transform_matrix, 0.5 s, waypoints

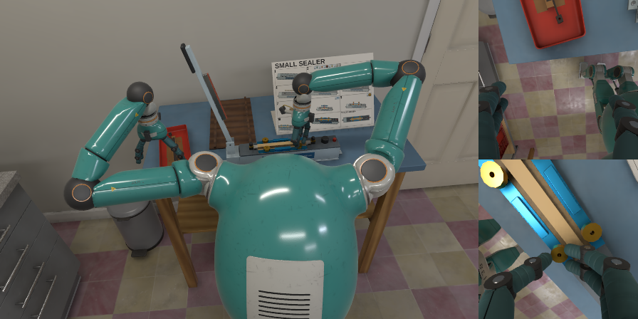R 375 -51 95, -1 1 -100, 91 -42 -1, 15, tips 0 -16 145, 12 16 146, -12 16 146. L 184 403 174, 0 0 -100, 0 -100 0, 126, tips 0 75 145, 12 -74 147, -12 -74 147. Base. Camera -548 11 826, 74 13 -66, 11 -99 -8
right matrix: 0.424 0.905 -0.009 0.375 0.906 -0.424 0.012 -0.051 0.007 -0.014 -1.000 0.095; gripper: 0.015; thumb: 0.000 -0.016 0.145; index: 0.012 0.016 0.146; middle: -0.012 0.016 0.146
left matrix: 1.000 0.000 0.000 0.184 0.000 -1.000 0.000 0.403 0.000 0.000 -1.000 0.174; gripper: 0.126; thumb: 0.000 0.075 0.145; index: 0.012 -0.074 0.147; middle: -0.012 -0.074 0.147
base: 0.000 0.000 0.000

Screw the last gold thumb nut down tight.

right matrix: -0.675 0.738 -0.009 0.375 0.738 0.675 0.015 -0.053 0.018 0.003 -1.000 0.095; gripper: 0.014; thumb: 0.000 -0.017 0.146; middle: -0.012 0.016 0.147
left matrix: 1.000 0.000 0.000 0.184 0.000 -1.000 0.000 0.404 0.000 0.000 -1.000 0.173
